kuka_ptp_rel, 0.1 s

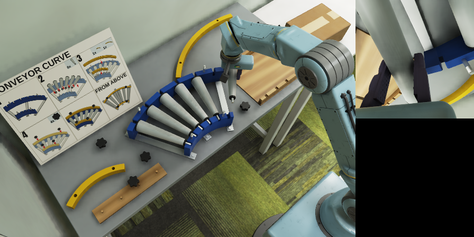R joints -2 41 -8 81 -13 72 15, 638 -27 112, -5 2 -100, 69 73 -2, 33. Torso joints 504. Base. Camera 195 553 993, 40 -32 -86, -62 -78 0

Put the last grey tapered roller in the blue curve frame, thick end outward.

PTP_REL {A1 -0.29, A2 0.07, A3 1.08, A4 0.57, A5 0.15, A6 -1.45, A7 -1.74}
GRIP(1.0)
